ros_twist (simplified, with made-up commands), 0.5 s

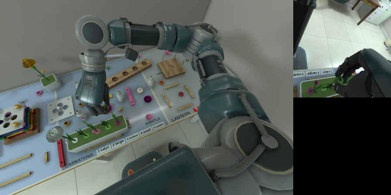R 333 19 244, 1 0 -100, -77 64 -1, 8, tips 15 35 125, 24 60 126, 6 57 125, -10 41 61, -22 40 55. Base. Head -26 60. Camera 113 -31 616, 45 -21 -87, -43 -90 0

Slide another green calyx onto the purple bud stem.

twist: {linear: {x: -0.001, y: -0.009, z: -0.049}, angular: {x: 0.02, y: 0.05, z: 0.00}}
gripper: {position: 0.000}
thumb: {thumb_x: 0.000, thumb_y: 0.000, thumb_z: 0.000}
index: {index_x: 0.000, index_y: 0.000, index_z: 0.000}
middle: {middle_x: 0.000, middle_y: 0.000, middle_z: 0.000}
ring: {ring_x: 0.000, ring_y: 0.000, ring_z: 0.000}
little: {little_x: 0.000, little_y: 0.000, little_z: 0.000}
cmd_vel: {linear: {x: 0.000, y: 0.000}, angular: {z: 0.000}}
head: {pan: 0.00, tilt: 0.00}
